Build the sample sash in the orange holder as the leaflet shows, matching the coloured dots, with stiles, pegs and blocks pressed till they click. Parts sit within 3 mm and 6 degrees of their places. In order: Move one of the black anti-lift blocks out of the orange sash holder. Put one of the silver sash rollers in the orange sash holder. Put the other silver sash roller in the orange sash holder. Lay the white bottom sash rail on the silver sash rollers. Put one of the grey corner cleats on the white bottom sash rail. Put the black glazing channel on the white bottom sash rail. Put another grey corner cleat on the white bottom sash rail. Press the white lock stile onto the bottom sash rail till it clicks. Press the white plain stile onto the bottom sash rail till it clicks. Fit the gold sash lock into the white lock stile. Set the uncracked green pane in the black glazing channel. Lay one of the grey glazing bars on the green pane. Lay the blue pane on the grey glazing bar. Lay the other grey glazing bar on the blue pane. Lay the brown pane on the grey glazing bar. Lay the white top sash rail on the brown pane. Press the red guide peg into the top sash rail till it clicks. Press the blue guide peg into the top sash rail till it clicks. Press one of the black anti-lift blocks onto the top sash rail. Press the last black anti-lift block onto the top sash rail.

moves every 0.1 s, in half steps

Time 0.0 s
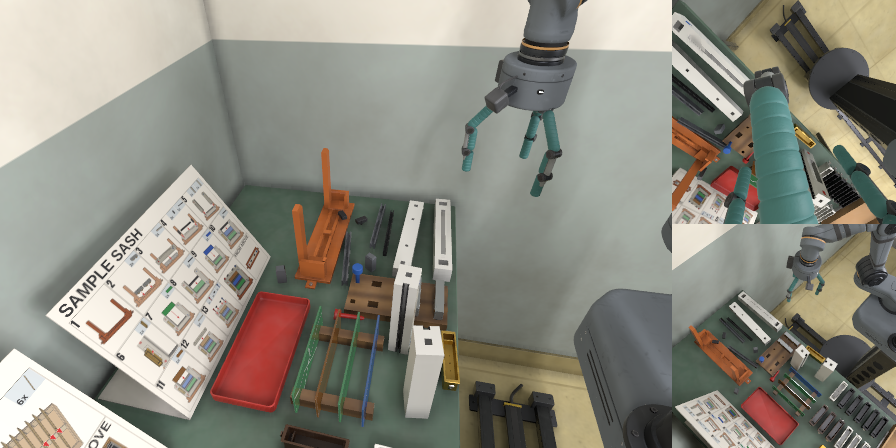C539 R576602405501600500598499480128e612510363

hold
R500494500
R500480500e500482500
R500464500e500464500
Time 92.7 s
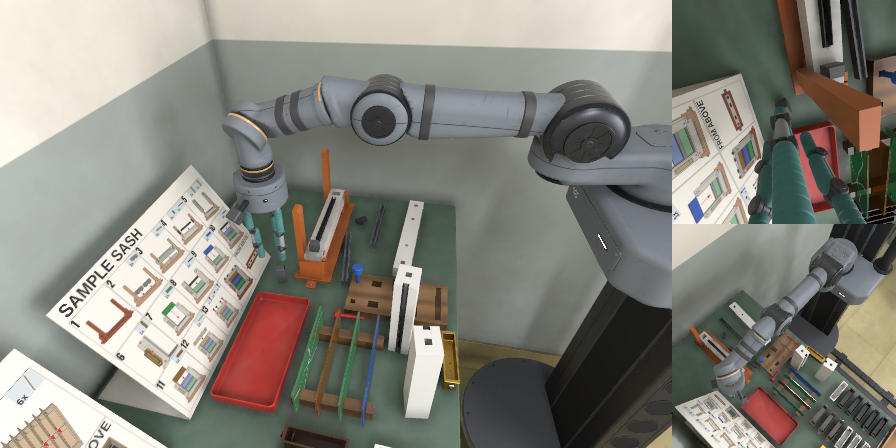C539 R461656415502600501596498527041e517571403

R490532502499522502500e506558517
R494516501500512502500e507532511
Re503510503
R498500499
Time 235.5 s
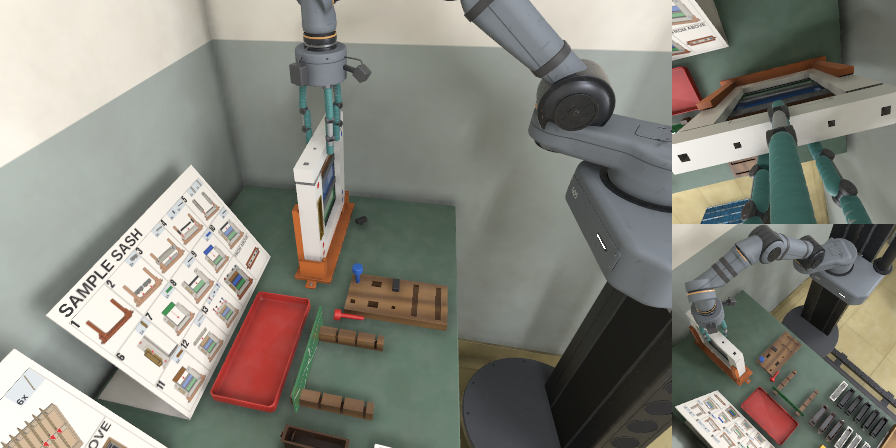C539 R492609454500600500470500595057e546524432

R500508500
R500508500
hold
hold
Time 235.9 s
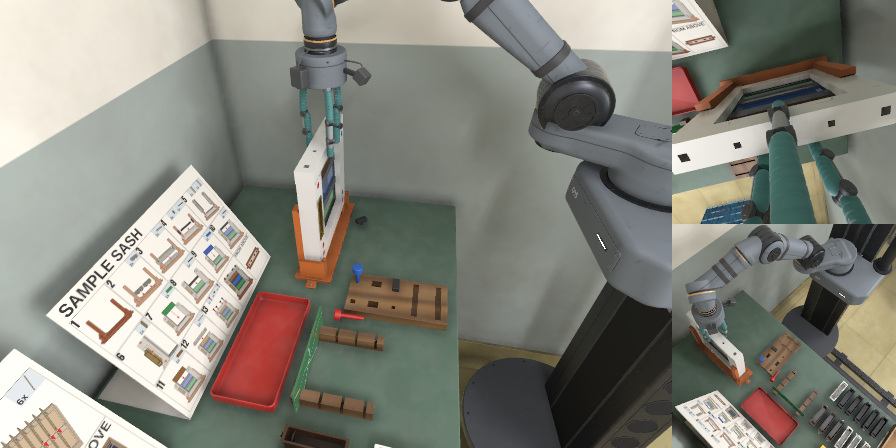C539 R492610454500600500470500595057e546524433

R500500500500500500513
hold
hold
hold
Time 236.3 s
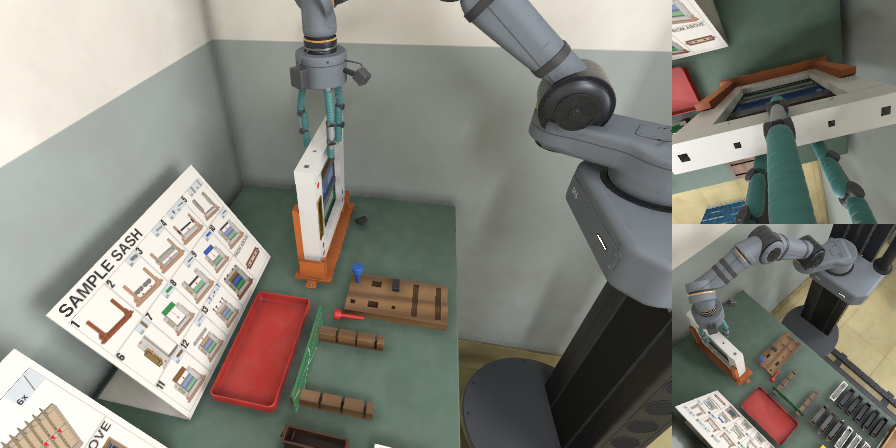C539 R492610454500600500470500595070e546524433

hold
hold
R502472500
R503444495
R510440481500498500500
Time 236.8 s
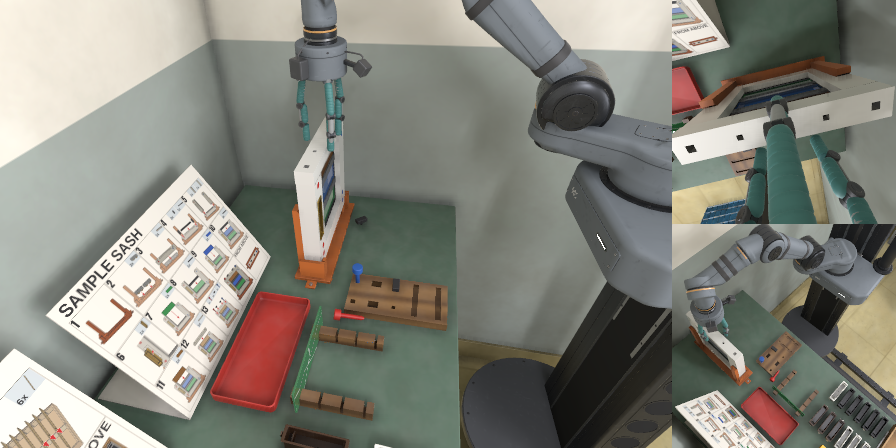C539 R492604454500600500470500595070e547523432

R519454460
R532476432500498500500
R545494408500496498480
R551502400500496498500
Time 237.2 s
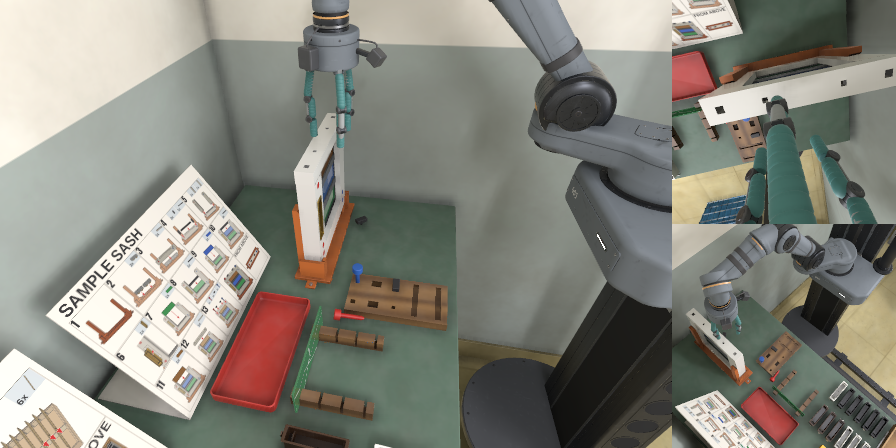C539 R498598440500600500468500595068e555513424

R549506399500496498500
R543520400500496498500
R532536405500496498500
R508560419498496499500
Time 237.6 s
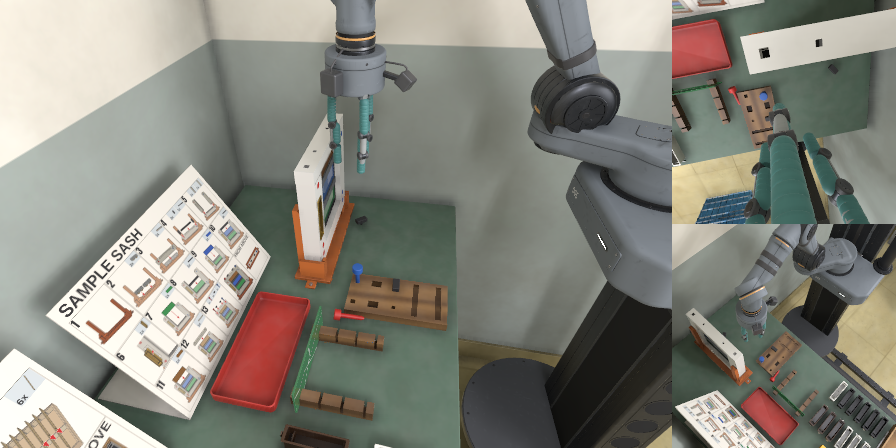C539 R507602419500600501465499594050e563507414

R487582439498496499500
R475596451500496498500
R472598454500496498500
R473596451498494500500
